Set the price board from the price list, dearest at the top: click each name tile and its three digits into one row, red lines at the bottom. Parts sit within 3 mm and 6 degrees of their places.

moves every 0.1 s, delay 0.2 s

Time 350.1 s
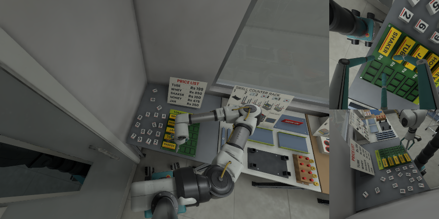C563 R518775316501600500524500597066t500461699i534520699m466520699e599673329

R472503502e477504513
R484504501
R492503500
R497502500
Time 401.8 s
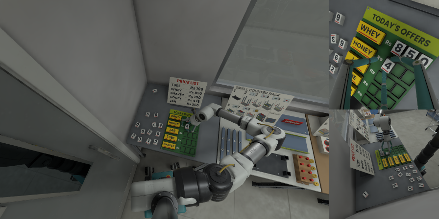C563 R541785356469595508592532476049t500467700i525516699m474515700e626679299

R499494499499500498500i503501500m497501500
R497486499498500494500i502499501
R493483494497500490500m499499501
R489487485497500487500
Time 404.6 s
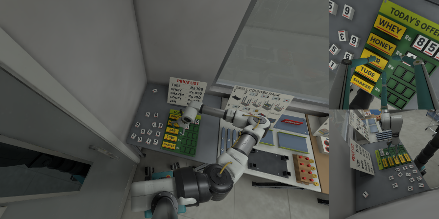C563 R519779347481598506593520470056t500466700i530517700m470517700e613682315

R432498491504505511500
R432498491504505511500
R431498490504505511500
R431499489504505510500
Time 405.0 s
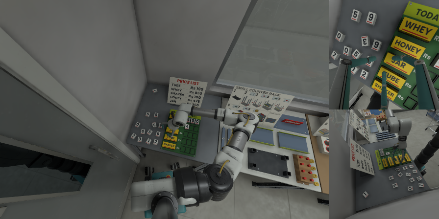C563 R497778345470595511589532466056t500466700i530517700m470517700e603687323

R431498490505505510500e461523516
R432499489505506510500e460523514
R432499490505506511500
R432499489505506511500
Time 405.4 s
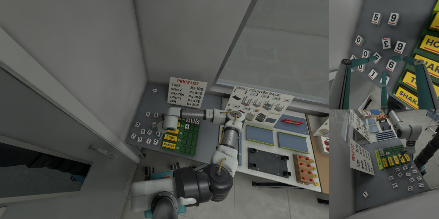C563 R476778342461591517583543463056t500466700i530517700m470517700e590694328

R432499490505505511500
R432499490506505510500
R434500490506505510500e453528501
R439502490505505509500
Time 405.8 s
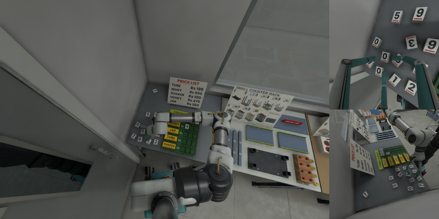C563 R454778340452585524575553461056t500466700i530517700m470517700e576704330

R448507491505504508500
R460510494504504506500
R474513495503503505500
R486512497
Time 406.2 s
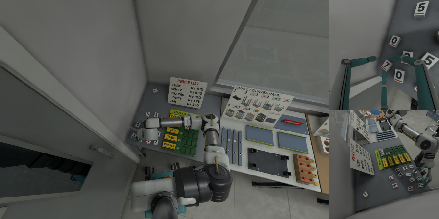C563 R437779338447579531568562460056t500466700i530517700m470517700e563712330

R493510498
hold
R499503499
hold
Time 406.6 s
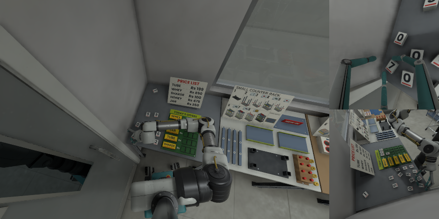C563 R433783337445577533566564460056t500466700i530517700m470517700e561716328

hold
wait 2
R500501497501500500500
R500503496
R500506496
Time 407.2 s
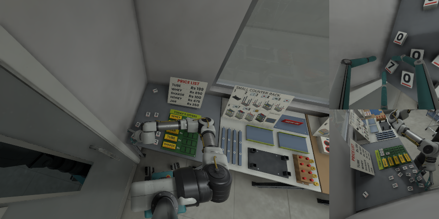C563 R434783337445577533566564460056t500466700i530517700m470517700e561716327

R500509497
R500510498
R499509498
R499507499
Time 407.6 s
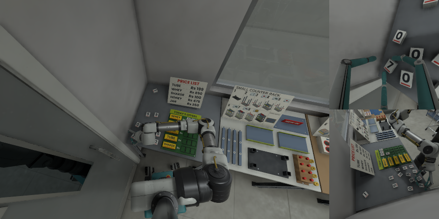C563 R434786337445577533566564461056t500466700i530517700m470517700e561717326

R499505499t500503500i497498500m503498500
R500503499t500506500i495497500m505497500
R501501498m505497500
R501498498t500512497i485491496m515492496
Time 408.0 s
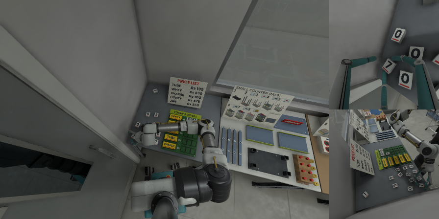C563 R434788337445576533566564461050t500469700i527516700m473516700e561718326

R501495498t500501500i498499500m502499500
R500489499i499501500e502493505
R501483499m501503500e504489507
R509475500500498500500i498502499
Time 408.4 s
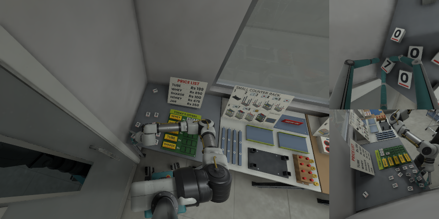C563 R434787336445577533566564461043t500474699i525513700m475513700e561718326

R520470502500497500500
R539473505500496500500
R555481508500496500500
R566489509500495500500i497500500m503499500e571469492
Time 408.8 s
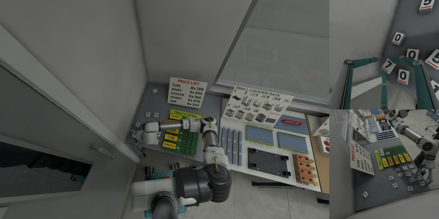C563 R440779337444576532566564462045t500472700i525515699m475515700e568712328

R571495510500495500500i497499500e574465487
R573498509500495500500e574462482
R574499510500495500500m503499499e572460477
R574499509500495500500i497499499e568459472
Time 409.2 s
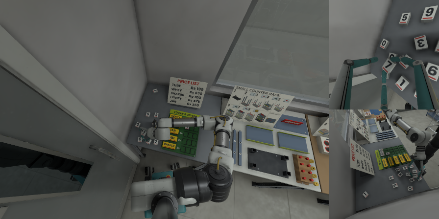C563 R461777340442576529568565466044t500472700i525515700m475515700e590703325

R573498510500495500500e564457469
R573499509500494500500i496499499m503499499e558455467
R573499509499494500500i496499499m504499499
R573499510499495500500
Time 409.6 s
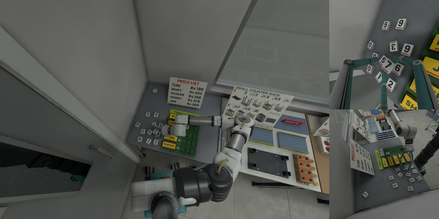C563 R484777343441576526570565470044t500472700i525514700m475514700e609690316

R573498511500495500500
R573498511500495500500i496498499
R573498512501495500500
R573498512501495501500
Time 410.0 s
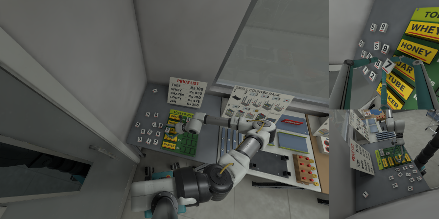C563 R507777346440577521572564474044t500472700i525514699m475514699e623677304

R573499511501495501500m505500500
R571499511501495501500
R568499510501495501500i495500500
R560500509501496501500m505499499
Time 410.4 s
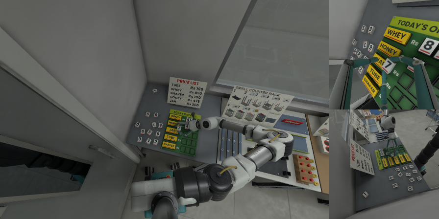C563 R530777350439577518573564477044t500472700i525513699m475514700e632674288

R550503507501496500500
R536506504501497500500
R523509503
R511508501i494499499
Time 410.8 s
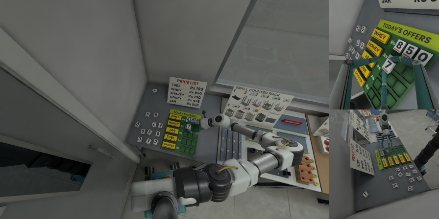C563 R548778353438576516574564481044t500472700i525514700m475514700e635673280

R504506500
Ri494499498m505498498
hold
hold
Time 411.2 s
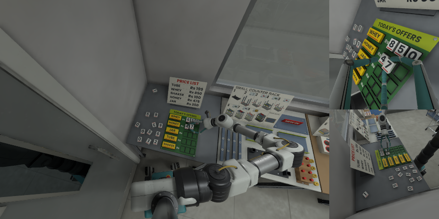C563 R551781353437576516574565482043t500472700i525514700m475514700e635674280

hold
R499502499
R499505499m506499499
R499509499
R499510499t500497500i497501499m504501499
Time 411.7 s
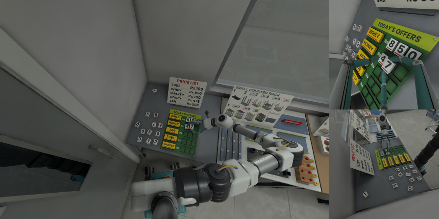C563 R551781353437576516574565482043t500472700i524514699m475513699e635674280

R499508499t500493500i501504500m500504500
R498504499500501500500m499504500
Ri502503500m498503500
R498497498500500499500m498502500
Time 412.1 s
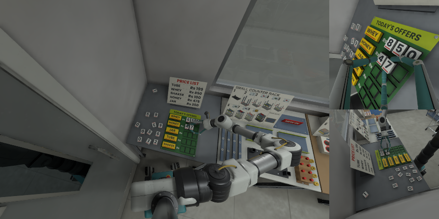C563 R551785353437576516574565482049t500467700i526516699m475516699e635676281

R496489498498500494500i503501500m497501500
R494482499496500487500m497500500
R492483497495500482500i502499500e496485517
R492489495495500478500
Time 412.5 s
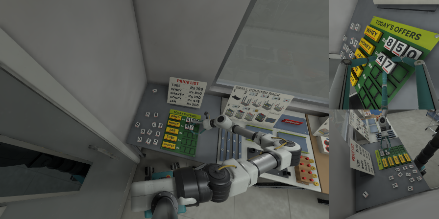C563 R550784353440578515576562481055t500465700i528518699m472518699e635674282

R492495493494500477500
R492498492494500477500
R492500492494501477500
R491500492495501477500
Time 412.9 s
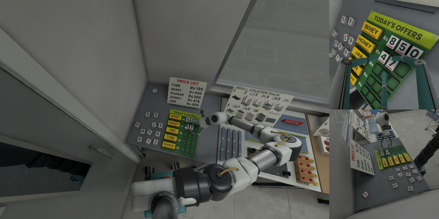C563 R548781351458590510587544478056t500465700i529517699m471518699e632671290

R491502492495500477500
R491503492495500478500
R494502494497500484500
R496501496
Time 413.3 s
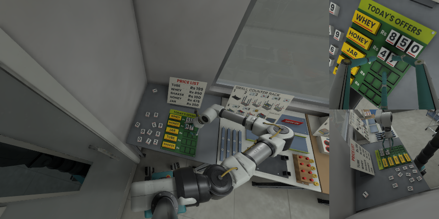C563 R547782348480598504595520476056t500465700i529517699m470518699e625670302

hold
hold
hold
hold
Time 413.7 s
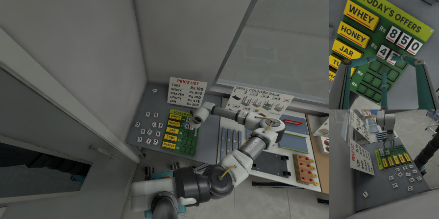C563 R547783347491600503596509475056t500465700i529517699m470518699e623670306

R499505499499501499500e498500503
R499512499e496503505
R499518500e495505506
R499522498i502500502
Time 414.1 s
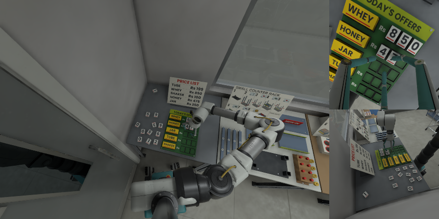C563 R547784347492600502596509475055t500465700i528517698m470518699e622670308

R499521497
Ri506500506
R499518495i507501508
Ri508501508
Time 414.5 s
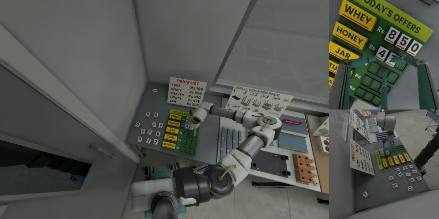C563 R548786350494600504596507474053t500466699i525517694m470518699e621671311

Ri509501509
Ri510501510
R499516495i512501510
R499509495i512501510
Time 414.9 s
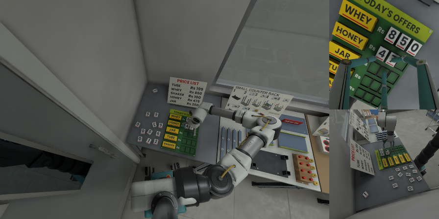C563 R548786350494600505596507474053t500465700i525517695m470518699e621671311

R498500495i512500510
R494492498496499504500
R488486502i511500506
R474485510498499505500i510500503
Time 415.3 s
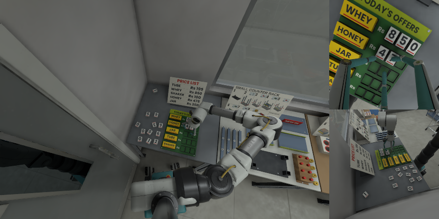C563 R548784348494600504596507474055t500465700i528517702m470518699e622670310

R459486517499499505500i506500500
R447489521500499505500i496501496e473501531
R440494523501499505500i493500495
R436496526502500505500
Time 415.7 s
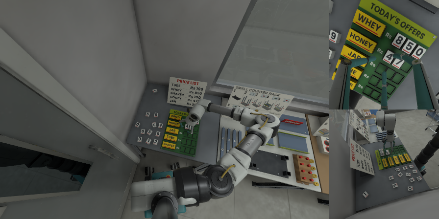C563 R537780352489599502596511475059t500465700i536517704m470518699e616670314

R434498527502500505500
R434498526502500505500
R434499526501499505500
R434499526502499505500
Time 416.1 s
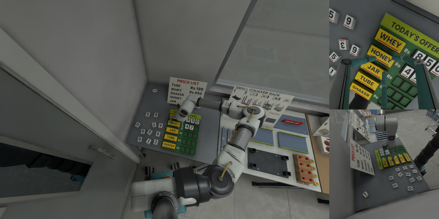C563 R517779360484599504596516476056t500465700i530517700m471518699e603673326

R434499527502499505500e453510526
R434499527502500505500e451511524
R434499527502500505500e452509521
R435499527502500505500
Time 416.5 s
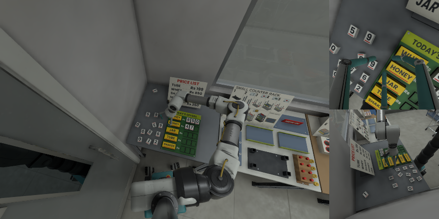C563 R496779369479598504595521477056t500465700i530517700m471518699e588676335

R435499527502500505500
R436500526502499505500
R439501525501499505500
R446505522501500505500
